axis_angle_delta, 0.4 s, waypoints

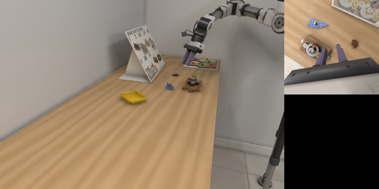R 651 264 906, 21 37 -91, 85 -53 -2, 30. Base. Camera 171 1406 1217, 51 -77 -39, -82 -57 2

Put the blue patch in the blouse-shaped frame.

position: 0.8 11.3 -1.4; rotation: -0.02 0.02 1.00 14.0
base: 0.0 0.0 0.0
